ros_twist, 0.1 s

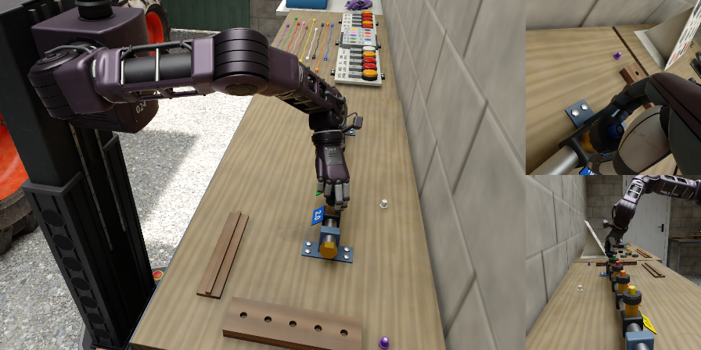R 550 -47 949, 0 0 -100, 35 -94 0, 44, tips 12 11 104, 20 67 105, 5 67 106, -9 34 52, -18 33 47. Base. Camera 533 -716 1495, -16 78 -60, 98 21 0

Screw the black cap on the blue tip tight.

twist: {linear: {x: 0.001, y: 0.000, z: 0.023}, angular: {x: 0.00, y: 0.00, z: 0.00}}
gripper: {position: 0.049}
thumb: {thumb_x: 0.010, thumb_y: -0.053, thumb_z: 0.000}
index: {index_x: 0.002, index_y: 0.045, index_z: 0.000}
middle: {middle_x: 0.000, middle_y: 0.052, middle_z: 0.000}
ring: {ring_x: 0.000, ring_y: -0.003, ring_z: 0.020}
little: {little_x: 0.000, little_y: 0.000, little_z: 0.000}
cmd_vel: {linear: {x: 0.000, y: 0.000}, angular: {z: 0.00}}
